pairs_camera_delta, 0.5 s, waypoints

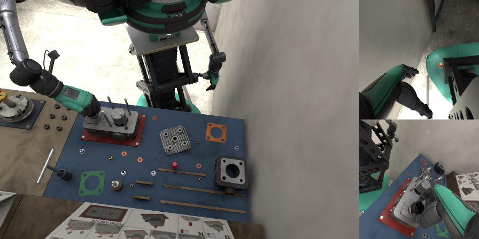R -324 -34 706, -6 47 88, 99 13 0, 18, tips 15 24 124, 15 69 125, 7 45 63, -10 42 56, -22 42 51. L 136 -222 1147, -53 -3 85, -61 -68 -41, 96, tips 15 12 123, 21 -106 124, 4 -106 125, -13 -107 122, -28 -104 102. Base. Camera 1522, 6 -48 -87

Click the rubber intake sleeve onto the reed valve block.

R: position x=-1 y=+5 z=+10 grip=-15 thumb thumb_x=+6 thumb_y=+42 thumb_z=-18 index index_x=+8 index_y=-41 index_z=-20 middle middle_x=+0 middle_y=+0 middle_z=+0 ring ring_x=+0 ring_y=+0 ring_z=+0 little little_x=+1 little_y=+0 little_z=+0 | L: position x=+0 y=+0 z=+0 | base forward=+0 left=+0 turn_left=+0.0
